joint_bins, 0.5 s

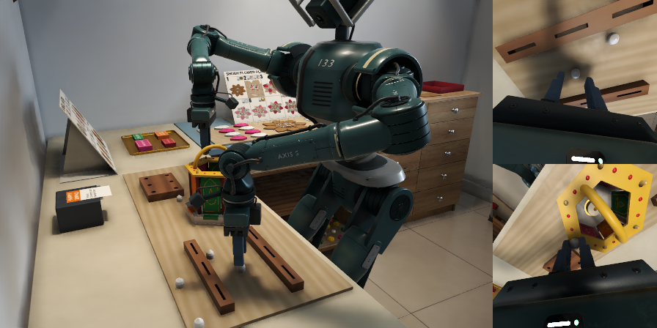R joints 111 25 -110 104 -74 76 103, 424 -68 962, 0 0 -100, 50 87 0, 16. L joints 87 53 -104 95 87 -74 12, 475 284 833, -1 0 -100, -51 -86 0, 38. Torso joints 368. Base. Camera 754 944 1294, -39 -86 -34, -91 41 -1

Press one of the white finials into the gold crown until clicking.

126 128 127 128 126 126 129 0 128 128 128 128 128 128 128 88 128 128 128 128
